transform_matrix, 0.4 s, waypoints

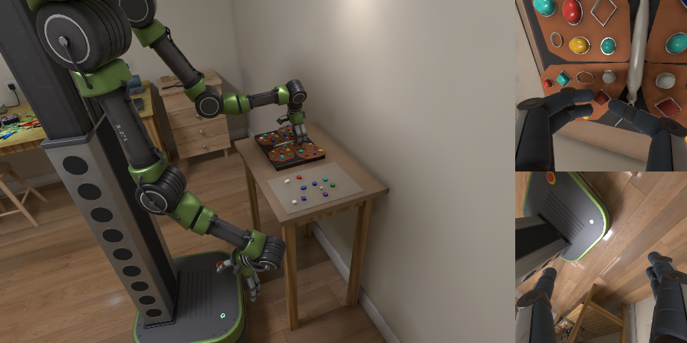R 257 -248 631, -29 8 -95, 73 -63 -28, 126, tips 0 -75 146, 12 74 147, -12 74 147. L 596 269 818, 8 -30 -95, -6 95 -30, 18, tips 0 18 129, 12 -17 130, -12 -17 131. Base. Camera 329 -868 1505, 5 81 -58, 99 -12 -9
right matrix: 0.620 0.728 -0.292 0.257 0.775 -0.627 0.082 -0.248 -0.123 -0.277 -0.953 0.631; gripper: 0.126; thumb: 0.000 -0.075 0.146; index: 0.012 0.074 0.147; middle: -0.012 0.074 0.147
left matrix: -0.994 -0.062 0.085 0.596 -0.085 0.951 -0.298 0.269 -0.062 -0.304 -0.951 0.818; gripper: 0.018; thumb: 0.000 0.018 0.129; index: 0.012 -0.017 0.130; middle: -0.012 -0.017 0.131
base: 0.000 0.000 0.000

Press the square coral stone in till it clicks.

right matrix: 0.618 0.731 -0.289 0.257 0.777 -0.624 0.085 -0.248 -0.118 -0.277 -0.954 0.632
left matrix: -0.998 -0.063 0.008 0.598 -0.064 0.982 -0.180 0.248 0.004 -0.180 -0.984 0.829; thumb: 0.000 0.017 0.129; index: 0.012 -0.018 0.131
